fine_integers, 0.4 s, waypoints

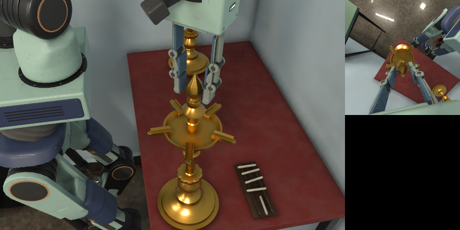R 301 -231 1101, 0 0 -100, -76 65 0, 41. Base. Camera 193 -650 1466, 12 69 -71, 99 -17 0
30057,-23111,110103,13079,-28518,-9,4095,0,0,0

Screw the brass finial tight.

30019,-23093,110094,23578,-20782,37,4098,-5,-11,0
